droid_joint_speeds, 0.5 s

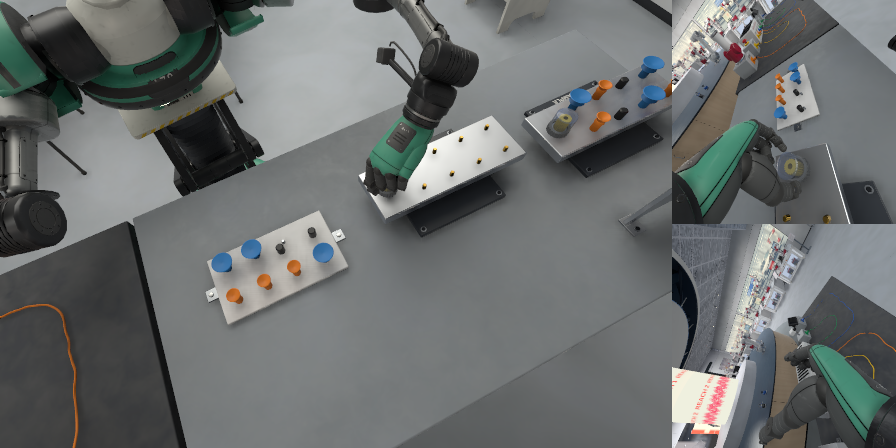R joints 79 18 13 126 -33 -106 96, 424 -484 493, 95 -30 10, -26 -91 -32, 96, tips 15 -12 123, 21 106 124, 4 106 125, -13 107 122, -28 104 102. L joints 98 57 -75 80 114 -80 -55, 570 257 104, 1 4 -100, -21 98 4, 32, tips 16 -14 125, 16 -77 126, 6 -44 69, -10 -41 60, -22 -40 55. Torso joints 185. Base. Camera 849 22 665, -41 17 -90, 53 85 -8

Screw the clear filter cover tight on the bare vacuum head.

[-0.01, 0.00, 0.00, 0.01, 0.00, 0.00, 0.00, 0.00, 0.000, 0.000, 0.000, 0.000, 0.000, 0.000, 0.000, 0.000, 0.000, 0.000, 0.000, 0.000, 0.000, 0.000, 0.000, 0.14, 0.30, -0.22, 0.85, -1.31, 0.38, 2.66, 0.67, 0.001, -0.002, 0.001, -0.001, -0.002, 0.000, 0.000, 0.002, 0.005, 0.000, 0.002, 0.011, 0.000, 0.001, 0.004, 0.002, 0.000, 0.000, 0.000]
